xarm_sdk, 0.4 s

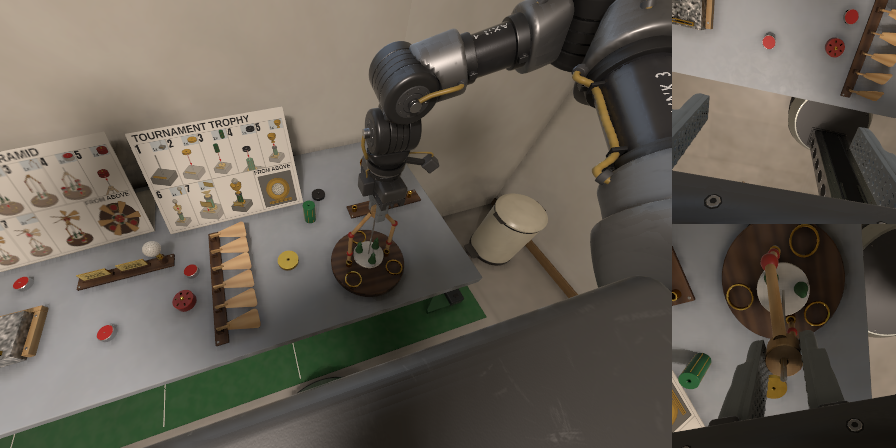R 459 -220 1004, 0 0 -100, -100 -1 0, 25. L 472 423 1249, 0 0 -100, 0 -100 0, 110. Base. Head -17 54. Camera 120 -21 1490, 56 -17 -81, -30 -96 0
right.set_servo_cartesian([459.1, -220.1, 1003.6, 179.7, -0.1, -89.7])
right.set_gripper_position(191)
left.set_servo_cartesian([471.7, 423.4, 1249.2, 180.0, 0.0, 0.0])
left.set_gripper_position(850)
base.move(0.0, 0.0, 0.0)
head.move(-17.2, 54.5)

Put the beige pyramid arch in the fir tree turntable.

right.set_servo_cartesian([458.3, -220.8, 982.3, 179.8, -0.1, -89.6])
right.set_gripper_position(2)
left.set_servo_cartesian([471.3, 423.2, 1249.5, 180.0, 0.0, 0.0])
